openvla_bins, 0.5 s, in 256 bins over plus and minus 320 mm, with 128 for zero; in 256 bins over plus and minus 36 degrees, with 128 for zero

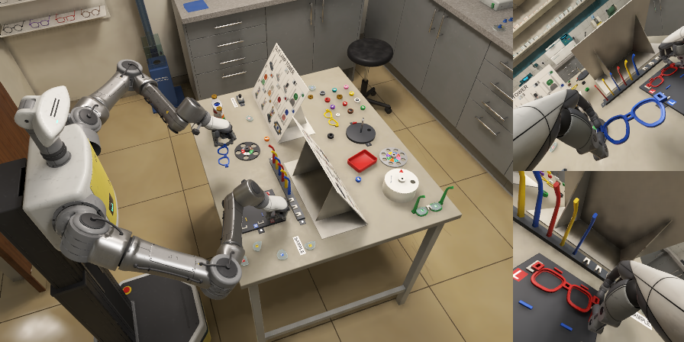R 82 182 1557, 5 69 72, 97 -21 13, 3, tips 18 37 121, 19 64 122, 7 49 68, -11 46 60. L -133 -109 1656, 6 67 74, -97 21 -11, 0, tips 18 -40 122, 20 -63 123, 7 -49 68, -11 -46 60. Base. Camera 1298, -7 -67 -74

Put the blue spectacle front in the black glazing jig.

128 128 128 128 128 128 17 128 127 128 128 129 128 128 128 128 128 128 128 128 128 128 128 128 128 0 129 128 128 128 128 128 128 128 128 128 128 128 128 128 128
